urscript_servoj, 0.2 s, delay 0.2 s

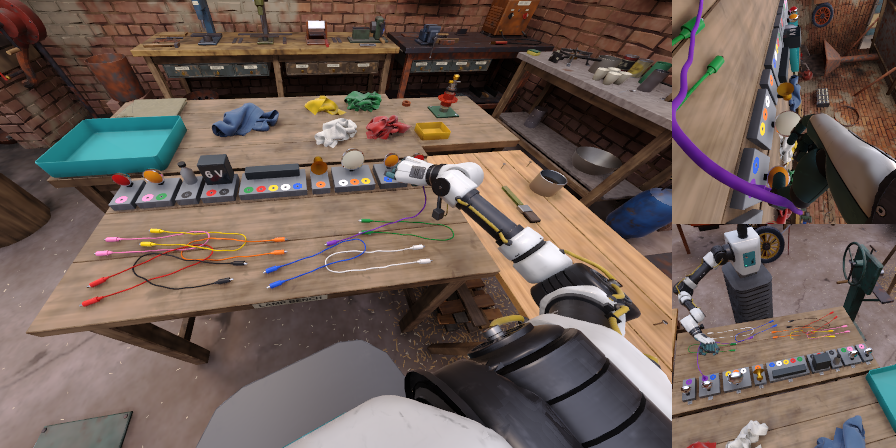R joints 5 62 101 72 -34 -63, 555 -479 910, 66 -31 -69, 55 82 16, 27, tips 16 18 107, 16 76 107, 6 43 74, -10 40 66, -22 39 59. Torso joints 297. Base. Camera 99 -37 1391, 57 -27 -77, -39 -92 3
servoj([0.0917, 1.0808, 1.7671, 1.2570, -0.5863, -1.1032])
rq_move(183)
set_thumb([0.016, 0.018, 0.107])
set_index([0.016, 0.076, 0.107])
set_middle([0.006, 0.043, 0.074])
set_ring([-0.010, 0.040, 0.066])
set_little([-0.022, 0.039, 0.059])
set_torso([0.297])
set_base([0.000, 0.000, 0.0000])

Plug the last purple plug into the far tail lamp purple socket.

servoj([0.0647, 1.1467, 1.9443, 1.2550, -0.7176, -0.4475])
rq_move(182)
set_thumb([0.016, 0.017, 0.107])
set_index([0.016, 0.077, 0.107])
set_little([-0.021, 0.039, 0.060])
set_base([0.000, 0.000, 0.0001])
